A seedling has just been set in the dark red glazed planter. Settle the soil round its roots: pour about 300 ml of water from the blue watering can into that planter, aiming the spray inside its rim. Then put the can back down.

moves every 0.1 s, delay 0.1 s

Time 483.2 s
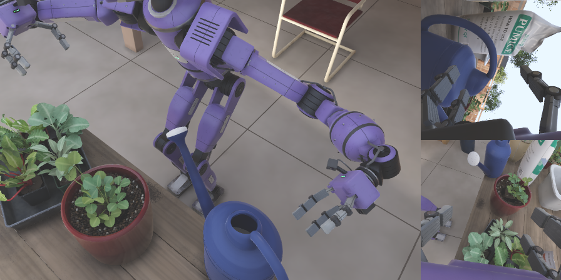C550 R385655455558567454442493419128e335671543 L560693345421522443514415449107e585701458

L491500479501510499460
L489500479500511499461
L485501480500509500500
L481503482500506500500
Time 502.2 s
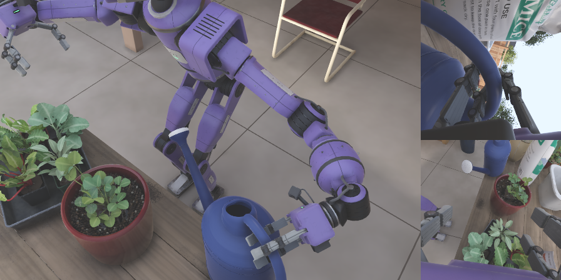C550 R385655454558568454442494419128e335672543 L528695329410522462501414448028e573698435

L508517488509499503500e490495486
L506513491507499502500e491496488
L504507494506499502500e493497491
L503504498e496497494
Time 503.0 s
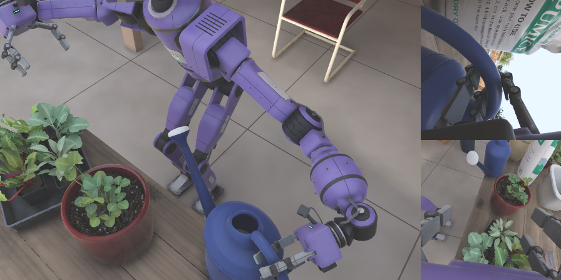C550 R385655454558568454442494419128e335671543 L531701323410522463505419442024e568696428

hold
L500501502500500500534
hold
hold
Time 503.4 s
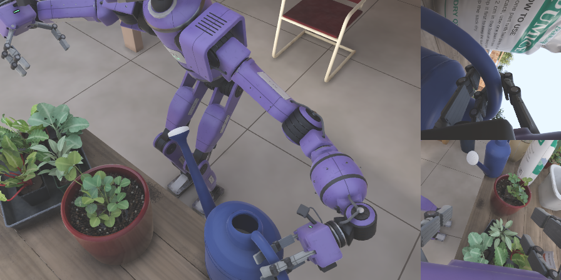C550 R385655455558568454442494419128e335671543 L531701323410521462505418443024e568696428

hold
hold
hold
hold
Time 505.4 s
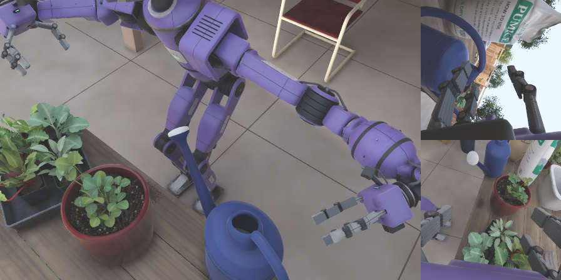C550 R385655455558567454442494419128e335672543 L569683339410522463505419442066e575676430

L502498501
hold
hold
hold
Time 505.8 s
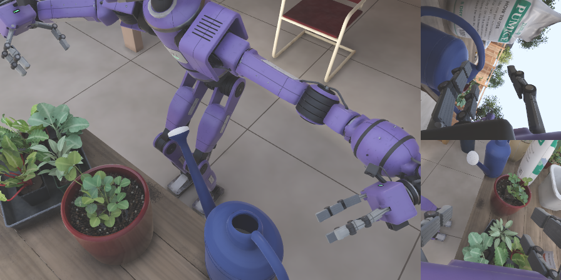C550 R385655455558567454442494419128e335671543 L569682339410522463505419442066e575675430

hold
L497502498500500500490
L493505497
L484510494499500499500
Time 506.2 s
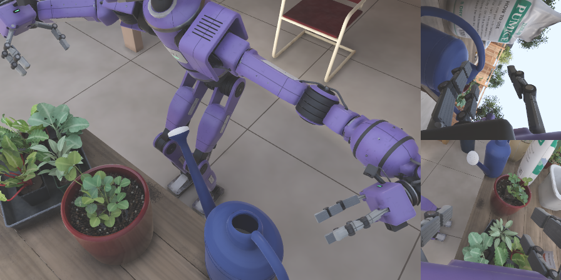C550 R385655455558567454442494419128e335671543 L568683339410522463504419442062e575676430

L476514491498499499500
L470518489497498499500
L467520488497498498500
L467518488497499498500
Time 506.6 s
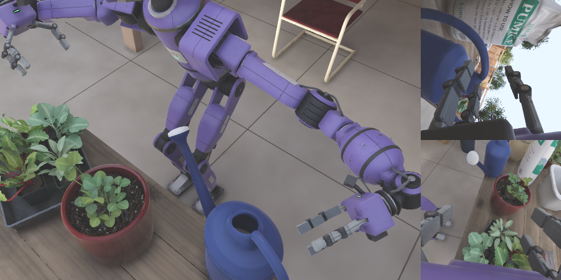C550 R385655455558568454442494419128e335671543 L555691334411523460503417445056e577687435

L468516487498499499500
L471512487
L473509488
L475507489
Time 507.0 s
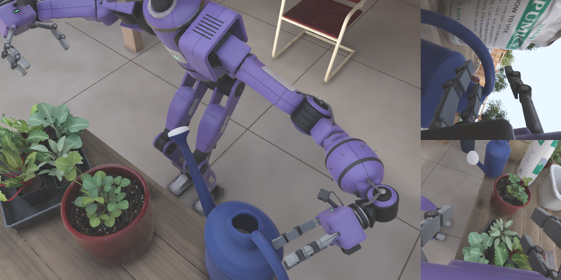C550 R385655455558568454442494419128e335671543 L542696328411523459503416446056e574693434

L477506489
L481505491
L484504493
L490503495
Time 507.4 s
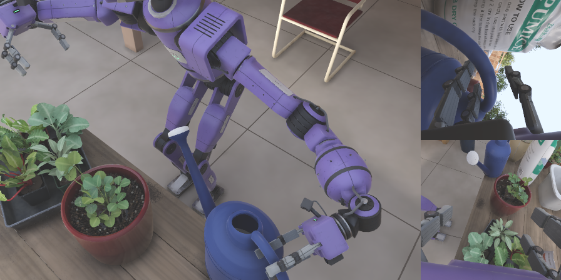C550 R385655455558568454442494419128e335671543 L533699324412523459503416446056e571695431

L495501497
hold
hold
L500500500
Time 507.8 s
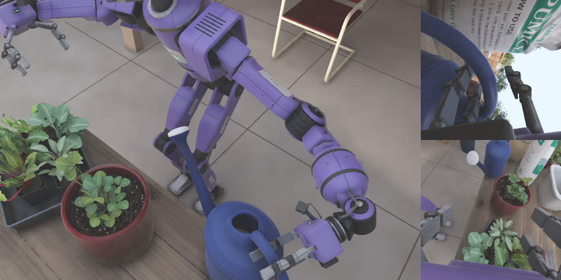C550 R385655455558567454442494419128e335671543 L531699323412523459503416446056e571695431

hold
hold
hold
L500501500
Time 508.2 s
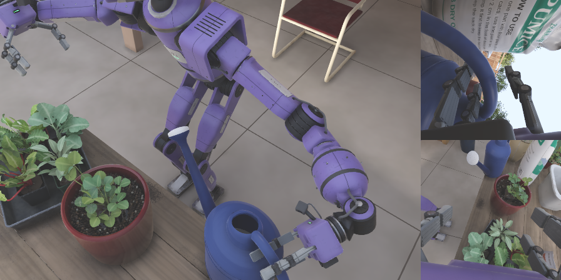C550 R385655455558567454442494419128e335671543 L531699323412523459503416446056e571695431

L501502499
L501503498
hold
hold
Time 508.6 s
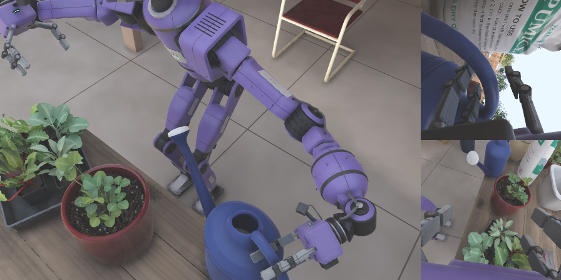C550 R385655455558567454442494419128e335671543 L532700323412523459503416446056e570695430

hold
L500499500500500500460
L500500500500500500460
L500500500500500500460
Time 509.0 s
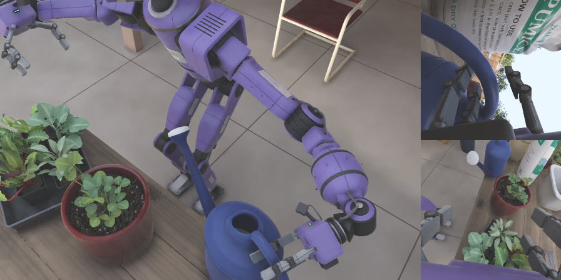C550 R385655455558567454442494419128e335671543 L532700323412523459503416446056e570695430

hold
hold
L500500500500500500460
L500497499499499500468
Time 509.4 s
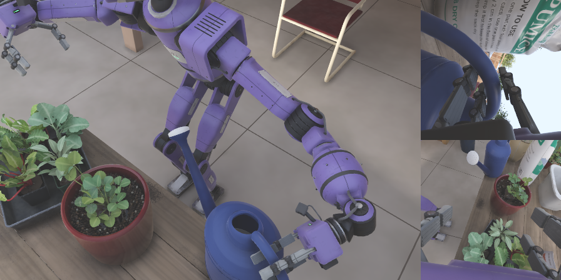C550 R385655455558567454442494419128e335671543 L532701323412523459503416446028e570696430

hold
hold
L499495500
L497493503499500499500
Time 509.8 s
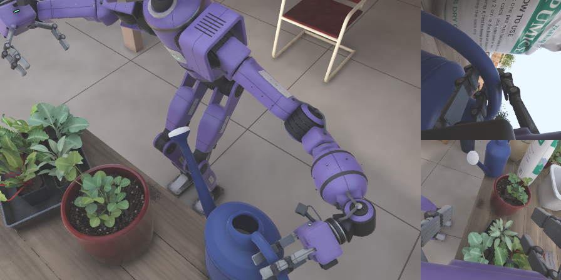C550 R385655455558568454442494419128e335671543 L532701323412523459503415447026e570696431

L495490506498500499500
L494487511496499498500
L492482516494500497500
L490480519493501497500
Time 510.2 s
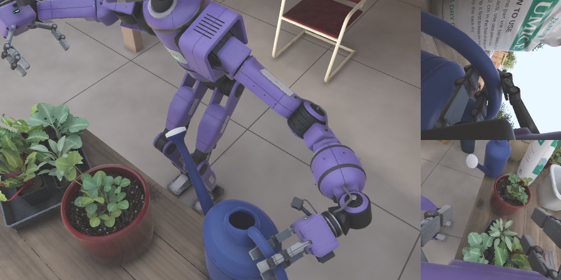C550 R385655454558568454442494419128e335671543 L529697327413524457500412452025e575697437

L488479521493501497500
L487479522494501496500
L486478522494501496500
L487476522495502497500
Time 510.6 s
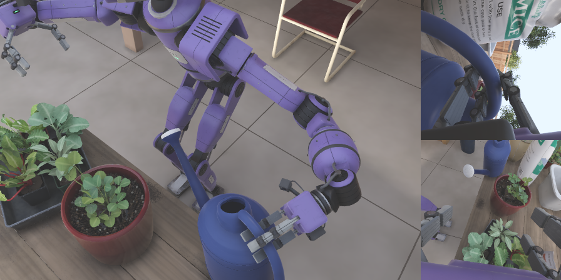C550 R385655454558568454442494419128e335671543 L523690336416526453492407463024e580698446

L489472520496501498500
L492467516498500499500
L496463513499499500500
L499460509501499501500
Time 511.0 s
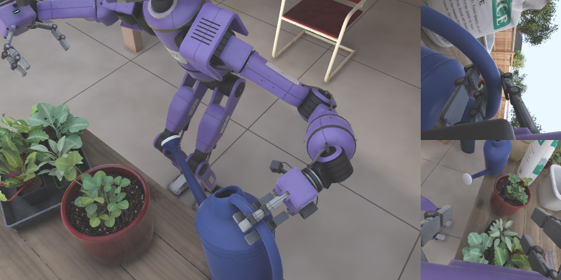C550 R385655454558568454442494419128e335671543 L520679342417526450487405472027e584695451

L503456504504498502500
L506454501504497503500
L508456499503495502500
L510461498503493502500
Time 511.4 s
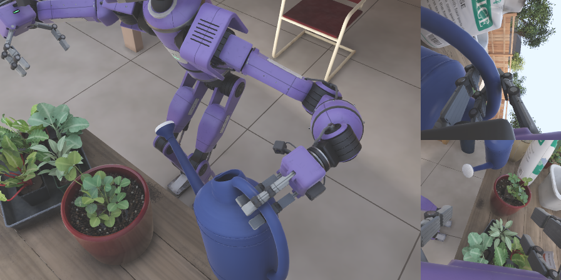C550 R385655454558568454442494419128e335671543 L522662342420526447489405470026e586686449

L511467497502492502500
L512473497502491502500
L513478497502490501500
L515483496502488502500
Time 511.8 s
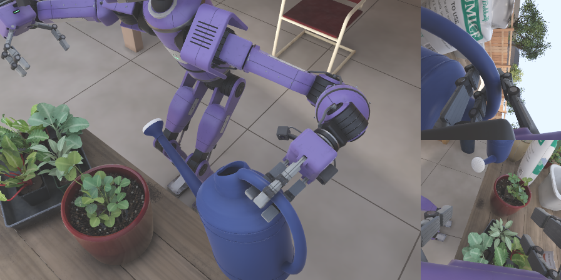C550 R385655454558568454442494419128e335671543 L527652340428526435493405469026e588680450

L516486496502487502500
L516486496503488502500
L516485496503488503500
L515485496503487503500
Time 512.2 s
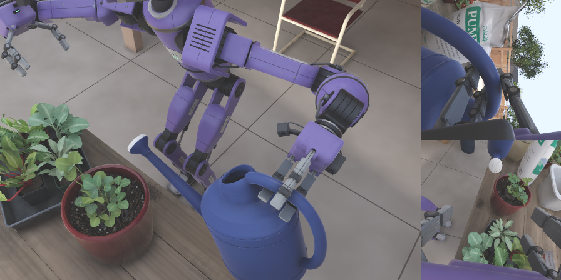C550 R385655454558568454442494419128e335671543 L534648337443526422500405469026e590675455

L515486496502487502500
L514485497502489502500
L514486497502491504500
L511487498502492505500
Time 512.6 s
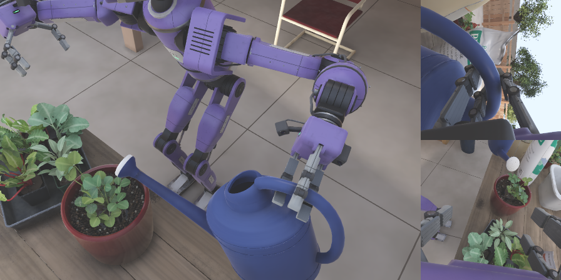C550 R385655454558568454442494419128e335671543 L540645334459526413505405470027e592669458

L508489500502493504500
L505490501502495503500
L502492502502498503500
L501494502
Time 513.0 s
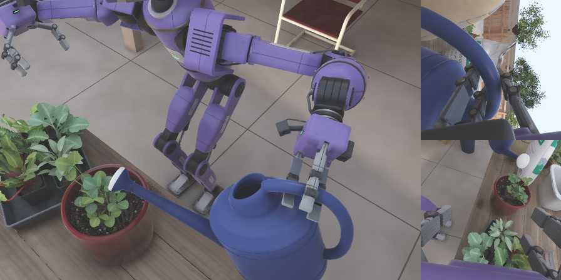C550 R385655454558568454442494419128e335671543 L543643333466526410507405470027e592666458

L501494503502500505500
hold
L499493504501499505500
L499494503
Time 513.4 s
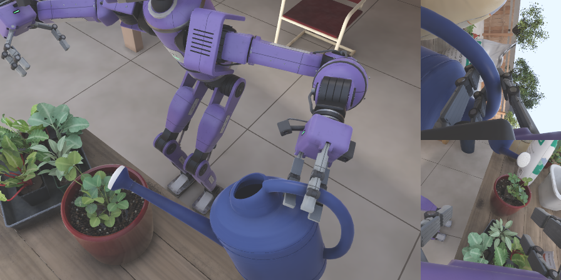C550 R385655454558568454442494419128e335671543 L543643333466526410510405469027e592667458

hold
hold
hold
hold
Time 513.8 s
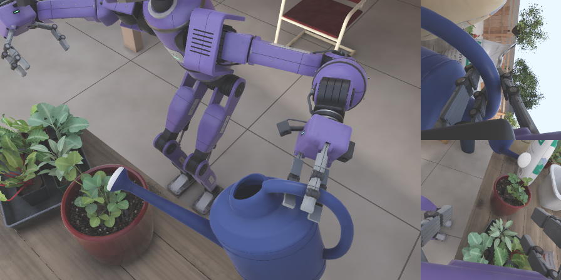C550 R385655454558568454442494419128e335671543 L543643333466526410510405469027e592667458

L498492504
L498491505
hold
hold
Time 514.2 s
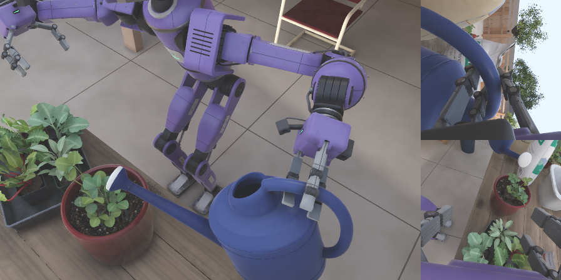C550 R385655454558568454442494419128e335671543 L543642334466526410509405469027e592667458

hold
hold
L499493503501500503500
L498491504501500502500
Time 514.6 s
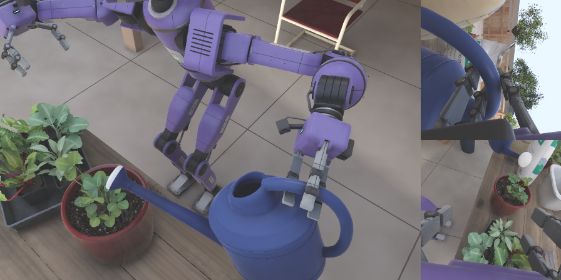C550 R385655454558568454442494419128e335671543 L543642334466526409509405470027e592667458

L496487505501500501500
L493482505500499499500
L489477506499499496500
L487473507498500494500
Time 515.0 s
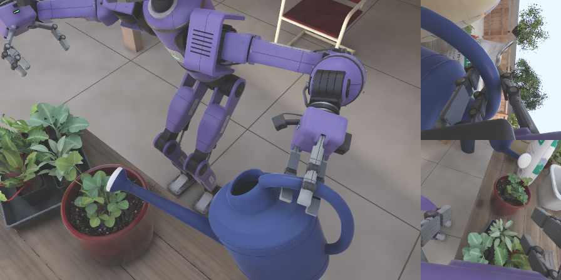C550 R385655454558568454442494419128e335671543 L540637334469526409503404471027e591663457

L485471509498501492500
L483470509498500492500
L481470509497500492500
L480470510496500491500
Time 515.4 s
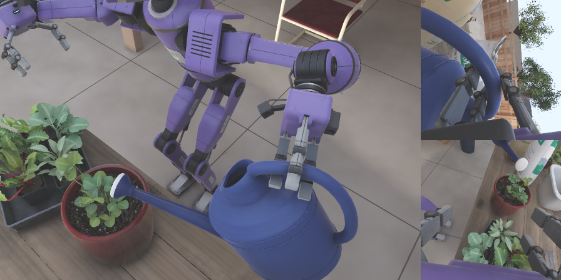C550 R385655454558568454442494419128e335671543 L532627337473527408488404475026e589657452

L480472510496500491500
L481475509497501491500
L484480508498501492500
L488484507498501494500
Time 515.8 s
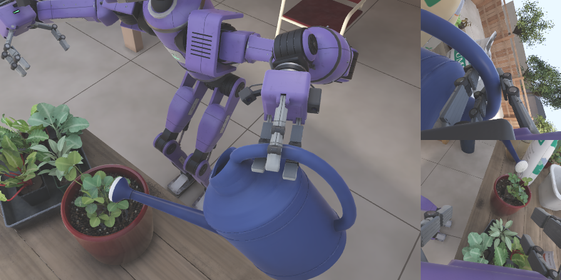C550 R385655454558568454442494419128e335671543 L524619339477526406476405479025e586652447

L493487505499501496500
L497490504499500497500
hold
hold
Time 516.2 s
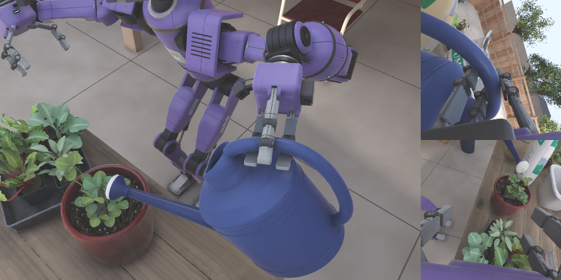C550 R385655454558568454442494419128e335671543 L522617340477525406473406481025e585651446

hold
hold
hold
L499496504
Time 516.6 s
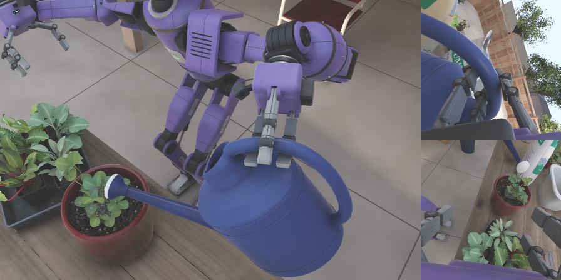C550 R385655454558568454442494419128e335671543 L522617340477525406473406481024e585651446

hold
hold
L500494503500500497500
hold
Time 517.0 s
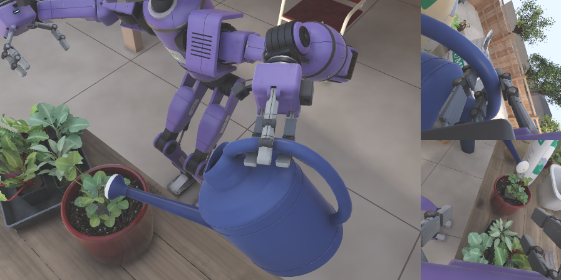C550 R385655454558568454442494419128e335671543 L522617340477526406472406481024e585651446

hold
hold
L500496503
hold
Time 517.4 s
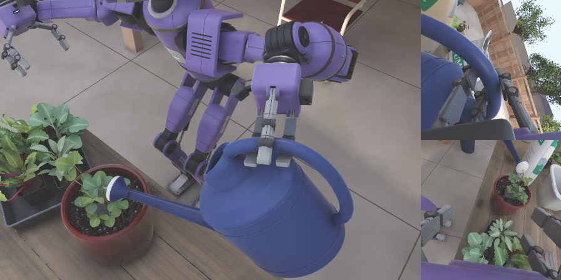C550 R385655454558568454442494419128e335671543 L522617340478526406472406481024e585651446

hold
hold
hold
hold
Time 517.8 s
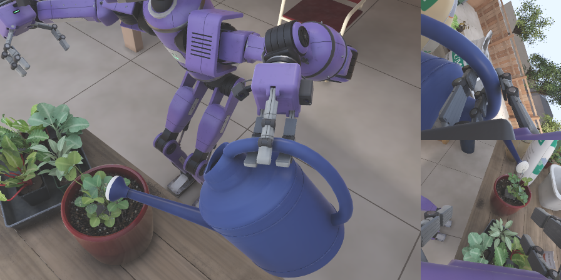C550 R385655454558568454442494419128e335671543 L522617340478525406471406482024e585651446

L501496503501500499500
L503498502500500500500e502498504
L508502501501500503500
L514508499502500505500
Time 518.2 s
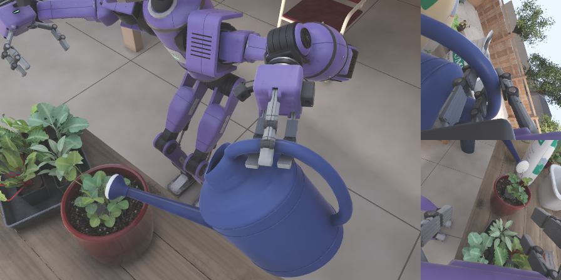C550 R385655454558568454442494419128e335671543 L524619340477525406475405481024e586651448

L520514497504500508500
L523520495505499511500
L523523495505499513500
L522524496505500514500
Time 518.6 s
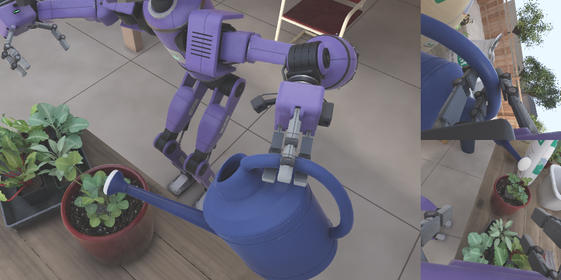C550 R385655454558568454442494419128e335671543 L534629336472526408491403476025e590658454

L519523497505501514500
L515522499505501513500
L507517501505503511500e504512509
L499512504504507508500e502509505
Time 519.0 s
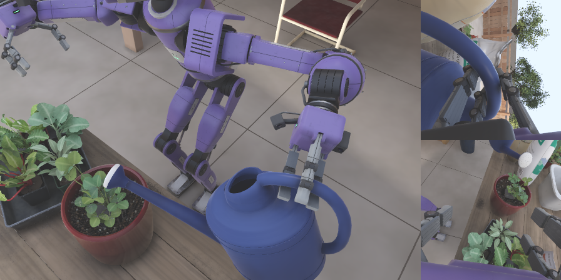C550 R385655454558568454442494419128e335671543 L540641334465526410505404471025e592666458

L493507506503509506500
L490505507503511505500
L487503508502512504500
L487502508502512504500
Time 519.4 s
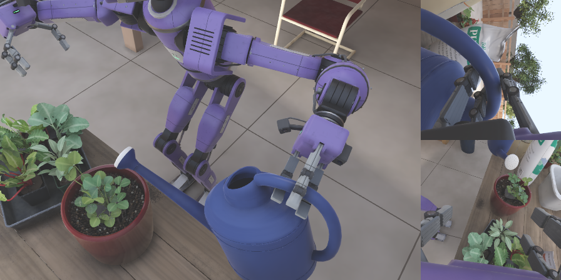C550 R385655454558568454442494419128e335671543 L536646336448526418502405469026e591672457

L486502508502511504500
L486502508502512503500
L486503508502512503500
L486503508503512502500
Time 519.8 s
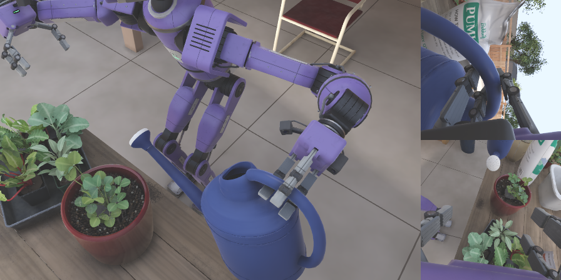C550 R385655454558568454442494419128e335671543 L530649339433525430496405470026e589678452

L486503509503511502500
L487503509503511503500
L487506508503511503500
L488511507503509503500
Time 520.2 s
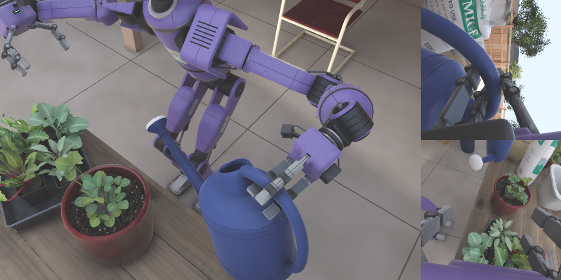C550 R385655454558568454442494419128e335671543 L525653342421525445491405470026e586681447

L489518507504507502500
L491524507504506502500e499509502
L493528507506505502500
L494531505506504502500
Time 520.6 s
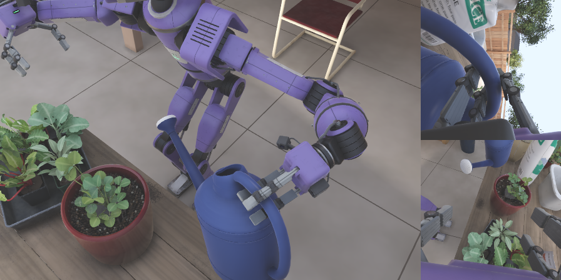C550 R385655454558568454442494419128e335671543 L520665344416524452489405470026e585687448

L495531503506504502500
L497528501506503503500
L501523497507502503500
L504519494508501504500
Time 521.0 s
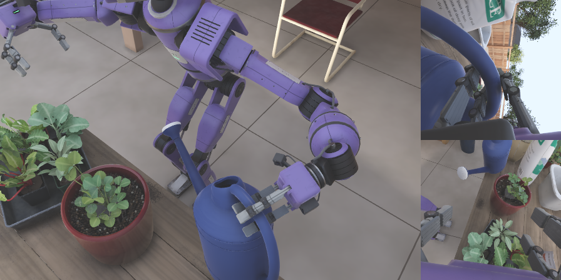C550 R385655454558568454442494419128e335671543 L519680343413524458489406468027e583695448

L506514491509500504500
L508512489510499504500
L509510487510500505500
L510511487510500505500
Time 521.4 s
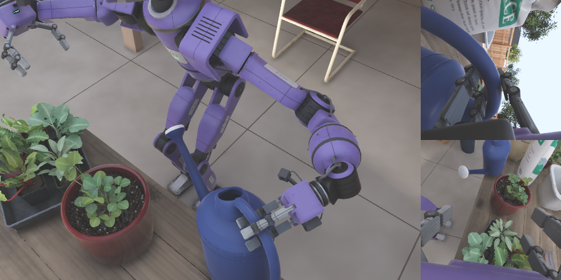C550 R385655454558568454442494419128e335671543 L522688337411523460493408460028e579696443

L510511487511499505500
L509514487508499503500
L509514487508500502500
L509514487510500503500
